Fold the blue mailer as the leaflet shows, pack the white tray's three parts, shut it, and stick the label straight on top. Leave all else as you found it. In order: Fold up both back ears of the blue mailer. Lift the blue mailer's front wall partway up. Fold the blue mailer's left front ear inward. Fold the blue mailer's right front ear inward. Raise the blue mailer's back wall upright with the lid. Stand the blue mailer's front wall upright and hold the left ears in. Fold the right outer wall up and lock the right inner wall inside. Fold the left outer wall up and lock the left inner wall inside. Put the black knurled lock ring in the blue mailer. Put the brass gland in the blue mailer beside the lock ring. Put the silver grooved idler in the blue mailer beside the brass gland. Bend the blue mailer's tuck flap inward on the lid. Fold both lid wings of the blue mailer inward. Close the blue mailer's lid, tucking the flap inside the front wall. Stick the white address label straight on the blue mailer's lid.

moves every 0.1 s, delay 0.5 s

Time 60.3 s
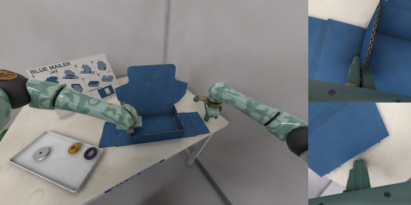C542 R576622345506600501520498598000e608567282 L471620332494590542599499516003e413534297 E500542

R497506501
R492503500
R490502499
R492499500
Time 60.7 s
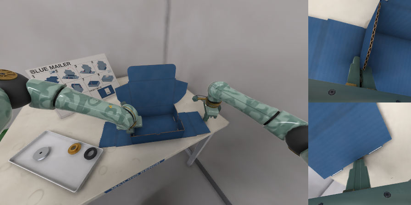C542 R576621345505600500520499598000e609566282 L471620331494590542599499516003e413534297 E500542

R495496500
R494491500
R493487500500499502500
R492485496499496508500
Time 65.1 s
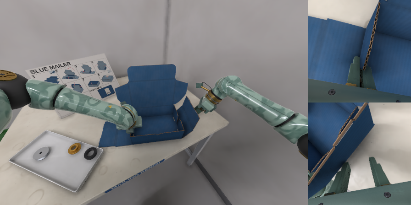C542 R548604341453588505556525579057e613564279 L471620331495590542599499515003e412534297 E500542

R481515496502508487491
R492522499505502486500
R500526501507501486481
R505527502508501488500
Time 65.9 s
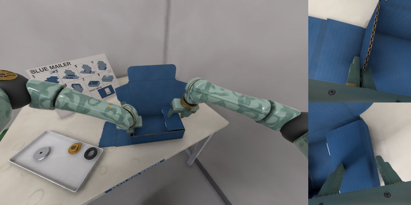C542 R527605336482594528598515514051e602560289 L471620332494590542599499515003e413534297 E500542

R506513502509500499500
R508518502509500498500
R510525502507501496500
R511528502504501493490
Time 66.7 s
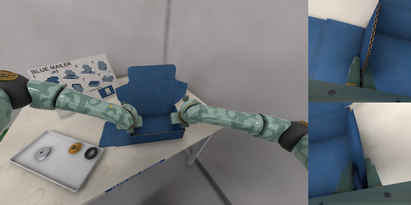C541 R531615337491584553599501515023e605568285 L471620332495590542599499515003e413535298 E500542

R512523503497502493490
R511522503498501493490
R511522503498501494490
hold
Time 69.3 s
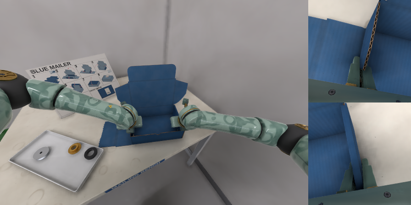C541 R533617336497585553599495514012e603569285 L471620332495590542599499515003e413535297 E500542

hold
hold
hold
hold
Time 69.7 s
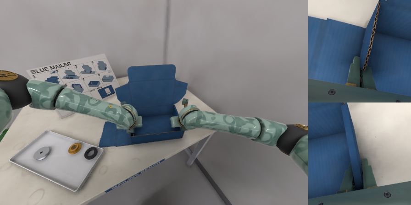C541 R533618337497585553599495515012e603569286 L471620332495590542599499515003e413535297 E500542

R503514503497501501490 L500505500500500500540
R501511503492501503500 L500498500500500500540
R501511504491501501500 L500494500500500500540
R502512502491501498495 L500489501501501501521
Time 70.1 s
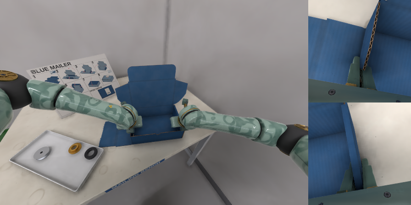C541 R533618337497585553599495515011e603569286 L471620332495590542599499515003e413535298 E500542

R502512500493501498495 L500473500499504502500
R502511501496500499495 L500458499497508504500
L499453499496512506500
L497457500496516508460
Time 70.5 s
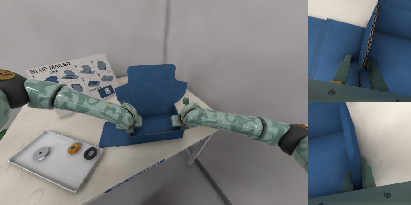C542 R532618336493588546599500515009e603568285 L471619331495591542599499515043e412533296 E500542

L493471500497525511460
L489486501500535515466
L487497503502542518500
L486501503502544519500
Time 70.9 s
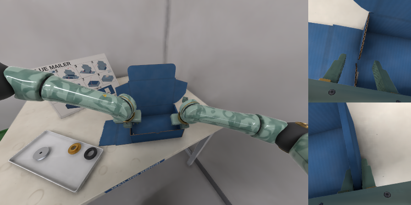C542 R532619337494590543599500515009e603567286 L471604330494591540600504505055e410523294 E500542

L486503503502545519500e482504491
L487505503502544519500e482506491
L489510504502540517500e485511493
L492518506502533514500e488515496
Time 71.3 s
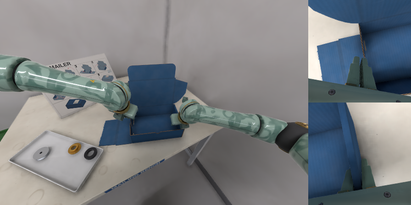C542 R532619337494590543599500515009e603567286 L467595330495590543588525459000e405519290 E500542

L499531508501520508500
L509538511501508501500
L525528512501502495500
L538511512502500491500
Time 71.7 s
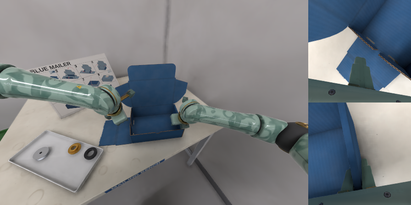C542 R532619336494590543599500515009e603567286 L461598331500587549532546417000e397522287 E500542

L541502515504499488500
L536501519505499488500
L524501522505499491500
L513500522504499495500
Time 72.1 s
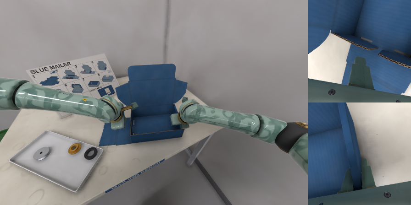C542 R532619336494590543599500515009e603567286 L465610335504587550521548415000e400532290 E500542

L506500522503499498500
L503500520502499500500e509499504
L502500513
L501498504
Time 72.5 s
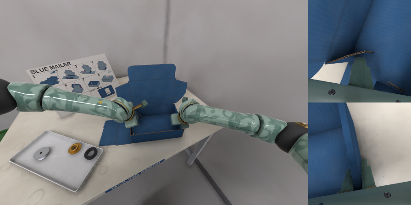C542 R532619337494590543599500515009e603567286 L479610343517581556529550419000e406537294 E500542

L500488491499500501500
L500477481498501503500
L496472475495501504500
L489475473492501504500
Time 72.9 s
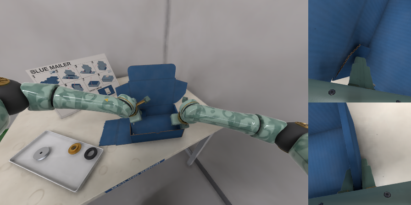C542 R532619337494590542599500514009e602567286 L481610350516580558530552420000e409538295 E500542

L472484474486502504500
L457492476481503504500
L449496477478504504500
L449497477478503504500
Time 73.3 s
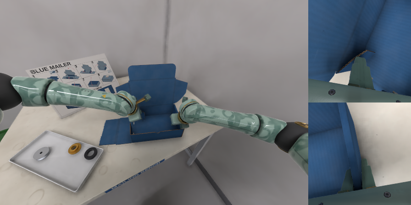C542 R532619337494590542599500514009e602567286 L479600341514583554528549417000e407531294 E500542

L448499478479500504500
L447502480481497504500
L447510486485490505500
L447518492489483507500e487501487
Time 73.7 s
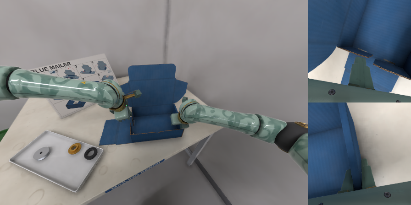C542 R532619337494590542599500514009e603567286 L465596332511593534522531408000e396524286 E500542

L450524495491480508500
L457525496493482507500
L474517497496489505500e494510496
L490506499
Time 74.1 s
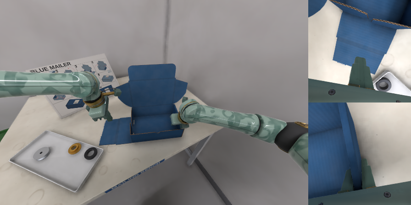C542 R532619337494590542599500514009e603567286 L443598324506599510526508404000e385524276 E500542

L499501501
hold
L500503501
L499515504
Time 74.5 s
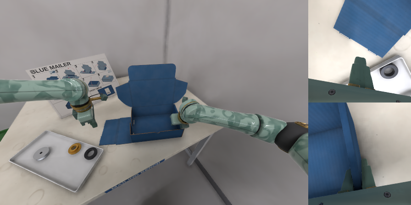C542 R532619337494590542599500514009e603567286 L425606322495600500548502412000e382526273 E500542

L497528508
L497533509499501500500
L498530507
L499523505
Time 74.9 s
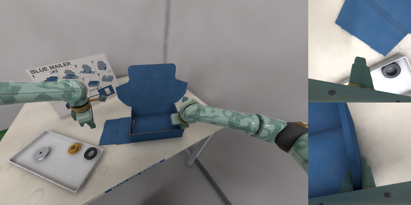C542 R532619337494590542599500514009e603567286 L425607322495600500548503412000e381527273 E500542

L499516502
L500508501
hold
hold
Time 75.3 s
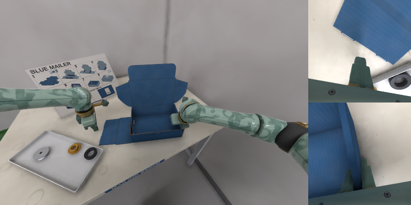C542 R532619337494590542599500514009e603567286 L424619324495600499547501412000e384533277 E500542

L506503501
L512501502
L515501503
L511500503
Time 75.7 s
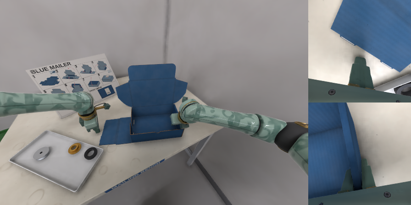C541 R532619337494590542599500514009e602567286 L424622325495600500547502412000e384535278 E500542

L506496502
L503493501
L498496501
L495501500
L497505500
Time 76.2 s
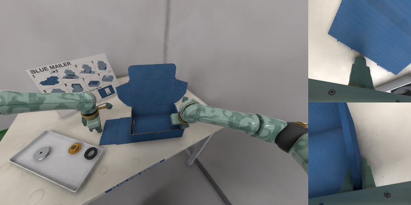C542 R532619337494590542599500514009e602567286 L428622326494600499547502412000e386535280 E500542

L503506501
L507503502
L508500502
L507498502500500500500
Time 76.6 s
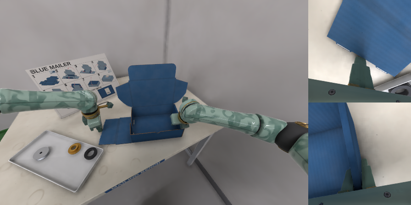C542 R532619337494590542599500514009e602567286 L427620326495600499547502412000e385535279 E500542

L506494502
L506489502
L507486501500500498500
L509485498501504492500
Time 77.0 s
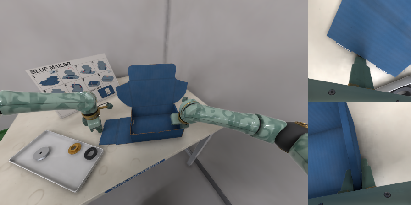C542 R532619337494590542599500514009e603567286 L428622326495600499547502412000e386535280 E500542

L511486495502508485500
L514486497504511478500e477507475
L516486500505513473500e478511474
L522488502507514470500e482515477
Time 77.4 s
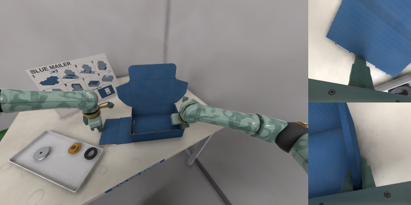C542 R533619337494590542599500514009e603567286 L429618326494600499547502412000e387533280 E500542

L527492503508513471500
L528501504506508475500
L523508504504503479500
L516515503502500487500
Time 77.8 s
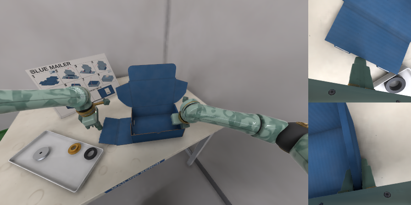C542 R533619337494591542599500515009e603567286 L432612325521598504533497406000e378535270 E500542

L513518502501499493500
L509519501
L506518501
L505508501499499501500
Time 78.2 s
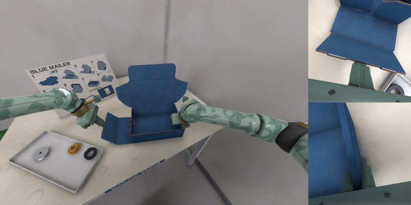C542 R533619337494591542599500515009e603567286 L441610326552585507520496402000e374543265 E500542

L504496501497496502500
L505483501494488504500
L508475502491480505520
L513471505486469505500e506470509
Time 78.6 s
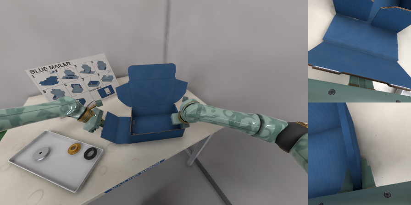C542 R533619337494591542599500515009e603567286 L446619327560580509520496402000e376548267 E500542

L517471509483461504540e513466516
L522474511483455502524
L526479510484452500526
L529484508486452498500
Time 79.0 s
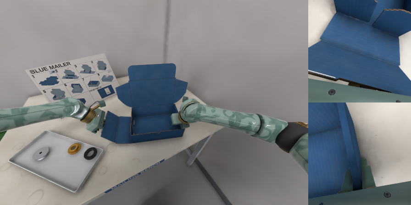C542 R533619337494591542599500515009e603567286 L449613327554583511536489407002e376543268 E500542

L532489503488453497506
L535494501491460499500
L538497500494468502500e542483527
L531505501497480508500
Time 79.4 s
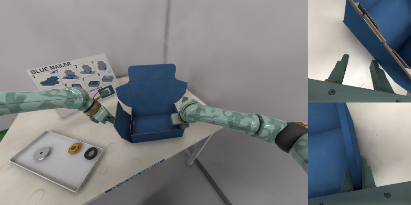C542 R533619337494591542599500515009e603567286 L456603330544588519577474442058e383530275 E500542

L519514501499492513491
L508521502502498516500
L501526500503499516479e534505516
L495526499505499513500e520515512
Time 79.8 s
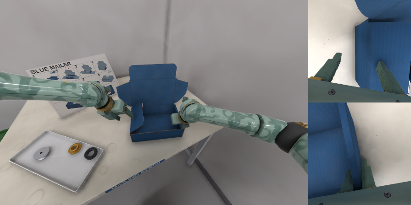C542 R533619337495591542599499514009e603567286 L470599331531591529595468502073e398519286 E500542

L493526499505500509481e507523509
L491523499505500507500e505522507
L494522499504500505480e502519505
L493515500506500504500e500515503
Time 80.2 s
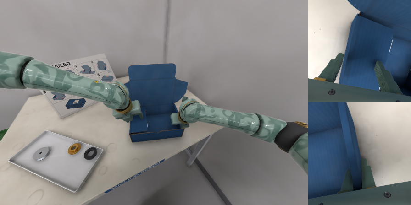C542 R533619337494591542599500514009e602567286 L476605331509594532598486514052e414517294 E500542

L493514499508500503490e499519503
L492516499508500505490e501520504
L490519499506499506490e503520504
L489520499502499508500e505518504
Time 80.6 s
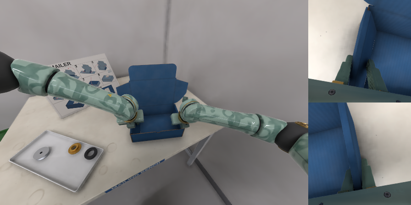C542 R533619337494591542599500514009e602567286 L474613331496592540599498514025e417523297 E500542

L488521499498499509500e507516504
L488521499496498509500e509513505
L488522499
L488525499
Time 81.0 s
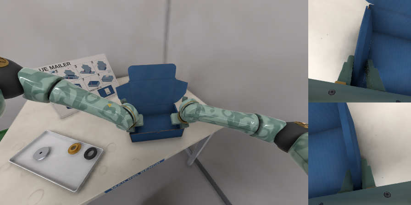C541 R532619337494591542599500514009e602567286 L473613331495585552599499513024e415528297 E500542

L488528498
L488531498
L488533498e504523503
R501509500499500499500 L488527499e503520502
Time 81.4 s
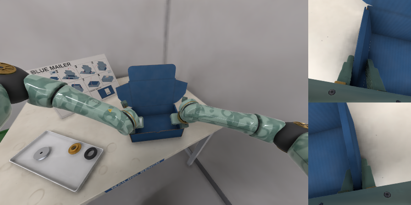C541 R532619337494591542599500514009e602567287 L473613331492583555599501512025e415530298 E500542

Le504513502
hold
hold
L489514500
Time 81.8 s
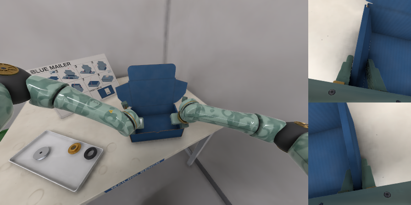C541 R532619337494591542599500514009e602567287 L473616331492583555599501513026e415534298 E500542

L489507500
L489503500
L491502500496499505490
L494503500497499505490
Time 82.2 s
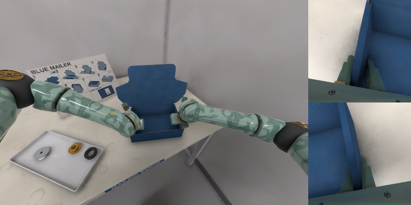C541 R532619337494591542599500514009e602568287 L473616331491583555599502513025e415535298 E500542

L495504501498499504491
L496504501498499504492
L496505501498499504493
L498505501499499503494
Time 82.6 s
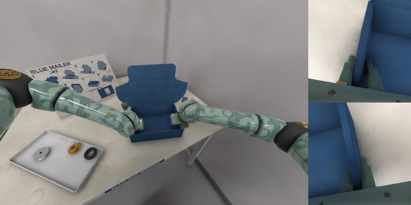C542 R532619337494591542599500514009e602567286 L472616330490584553599503513019e415534297 E500542

L498505501499499503494
L498505501499499503494
L498505501499499504495
L498508501
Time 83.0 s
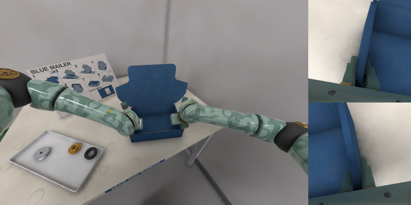C542 R532619337494591542599500514009e602567286 L471616330489584553599504514012e415534297 E500542

L498511501498498504505
L498515501
L499517501499499503500
L498519501
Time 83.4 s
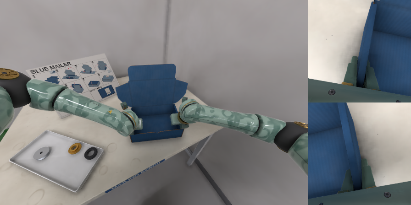C542 R532619337494591542599500514009e602567286 L471616330490584553599503513010e414534297 E500542

L498519501
L498519501
hold
L498518502
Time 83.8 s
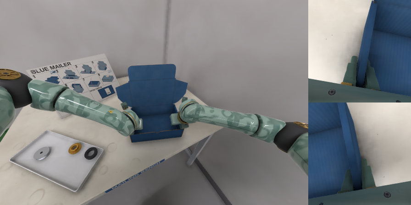C541 R532619337494591542599500514009e602568287 L471617331490585552599504513012e415535298 E500542

hold
R502509501499500499529 L499517502500499503527
R502506502 L500512502494498499500
R502499503498501500500 L502503503489498495500e494497498
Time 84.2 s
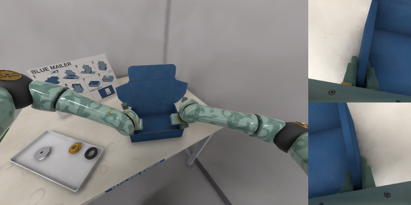C541 R532619337494591542599500514009e602568287 L471618330490585551599504513012e415535298 E500542

R502479503497501500500 L501483506491498496500
R501459502495501499500 L500461503494499498500
R500448499494500499500 L499450499495499499500
R499448499494497499462 L497454496494500499538
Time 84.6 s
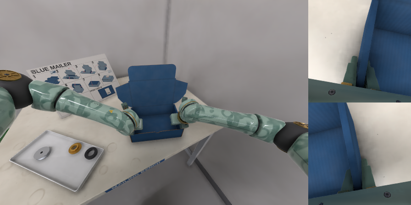C541 R532620337495591541599499514038e602567287 L471618329491589546599503513039e414535297 E500542

R499448500495485497500 L485469486492504500500
R497447499497473495500 L471484473490508501500
R495447497499464495500 L462498463489510501500
R495448497500459495500 L458507458488512501500
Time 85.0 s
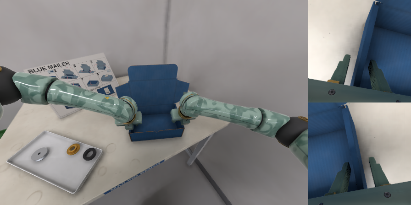C542 R532608337496593536599499513038e601558289 L471608330495593536599500514039e410525294 E500542

R496450498500458494500 L456511457488512501500
R496450498500457494500 L456511457488512501500
R495450496500457494500 L456510457488512501500
R496450497500458494500e486478506 L456510456488512501500
